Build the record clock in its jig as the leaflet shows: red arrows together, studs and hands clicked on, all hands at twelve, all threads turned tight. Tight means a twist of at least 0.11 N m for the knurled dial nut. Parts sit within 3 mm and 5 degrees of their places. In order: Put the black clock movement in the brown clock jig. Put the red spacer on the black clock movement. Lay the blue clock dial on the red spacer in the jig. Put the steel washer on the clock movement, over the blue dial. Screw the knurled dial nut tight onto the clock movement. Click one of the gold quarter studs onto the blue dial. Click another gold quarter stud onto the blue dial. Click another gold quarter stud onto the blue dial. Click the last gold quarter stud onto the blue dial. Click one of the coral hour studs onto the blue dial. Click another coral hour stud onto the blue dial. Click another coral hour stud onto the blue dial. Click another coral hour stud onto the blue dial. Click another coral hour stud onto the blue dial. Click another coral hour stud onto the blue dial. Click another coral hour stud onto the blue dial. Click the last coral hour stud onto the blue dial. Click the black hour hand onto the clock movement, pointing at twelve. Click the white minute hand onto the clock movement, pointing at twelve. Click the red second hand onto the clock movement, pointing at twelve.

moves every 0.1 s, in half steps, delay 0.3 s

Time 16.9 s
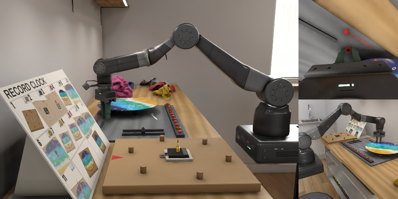C511 R450578560500600500439500580022e536489542

R544422428
R554448407
R561474397
R564490394
R564496394
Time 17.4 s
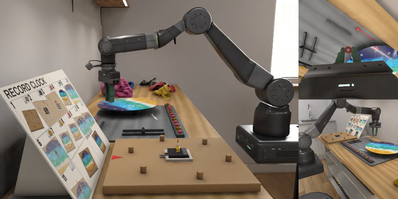C511 R458558547500600500439500580022e545477537

R564498394
R564498394
R564498394
R564498394
R564498394
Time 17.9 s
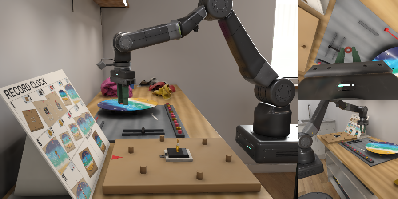C511 R475556518500600500439500580022e560464524

R564500394
R564498394
R563498397
R563498397
R565498396
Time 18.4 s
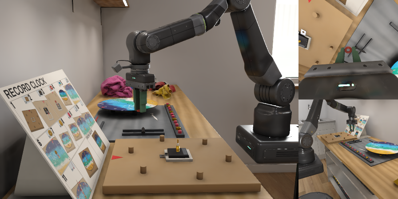C511 R494556485500600501439499580022e574458510

R564498394
R561498397
R557500405
R553504419
R534518449
